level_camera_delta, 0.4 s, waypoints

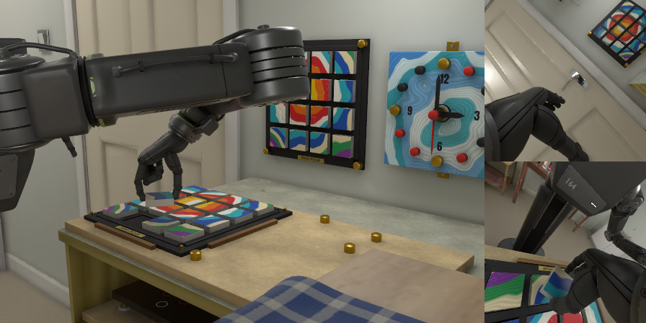R -155 255 911, 0 100 0, -98 0 -21, 30, tips 12 9 105, 12 67 105, 5 38 52, -8 35 47, -18 35 43. L -403 214 1305, 47 71 52, -48 71 -52, 81, tips 13 10 103, 18 -89 104, 3 -90 105, -11 -90 102, -24 -88 86. Base. Camera 344, 0 21 98, 100 1 0

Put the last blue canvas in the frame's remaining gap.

R458513530500437500485t500513499i501487498m500500501r500500501l500500500 L500500500500500500500
